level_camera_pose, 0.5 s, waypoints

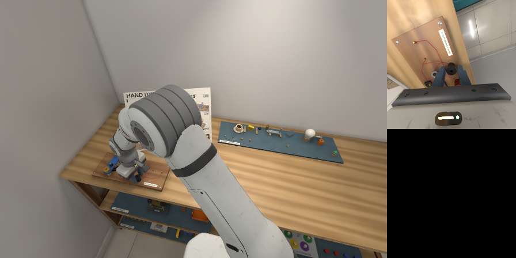R -244 683 391, 0 100 0, -47 0 -88, 30. Base. Camera 730, 0 71 71, 100 0 0
R439671348500600500453500412030 B500500500

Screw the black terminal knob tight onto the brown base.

R439671348499600500493500400031 B501500500
